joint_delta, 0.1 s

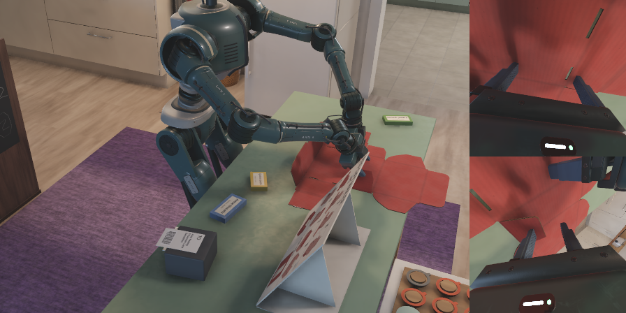R joints 63 27 -78 68 81 -43 40, 619 -72 845, 37 51 -78, -1 84 54, 50. L joints 82 10 -115 64 86 -58 58, 555 60 796, 15 0 -99, 0 100 0, 110. Torso joints 412. Base. Camera 841 -1604 1812, -35 77 -53, 91 41 0

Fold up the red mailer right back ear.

R466486529466552532435499 L484494496484499510489501 B500500500
